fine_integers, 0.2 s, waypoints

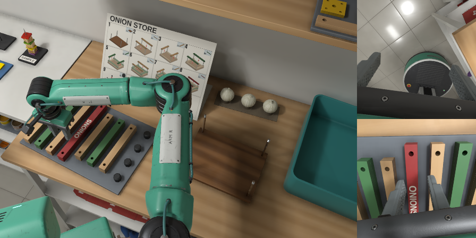R 598 -96 103, -2 -1 -100, 68 74 -2, 36. L 646 252 211, 0 0 -100, 0 -100 0, 110. Base. Camera -114 -180 1060, 52 -25 -81, -40 -91 2
59784,-9594,10266,-11340,-29174,215,3551,64593,25219,21093,-31410,-3,29,11000,0,0,0

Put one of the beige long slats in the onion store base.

62387,-7216,7869,-13003,-28545,173,3551,64581,25252,21090,-31412,-3,15,11000,0,-19,3
